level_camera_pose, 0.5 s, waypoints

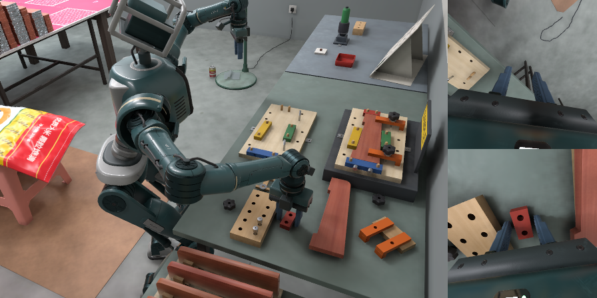R 162 809 731, 1 100 0, 86 0 -50, 45. L 43 614 1493, 0 100 0, -20 0 98, 41. Base. Camera 1605, -2 60 80, 100 3 0
R541702433501600500586500450045 L511654623500600500480500598041 B500500500

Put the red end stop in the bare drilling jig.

R541702433501600500586500450002
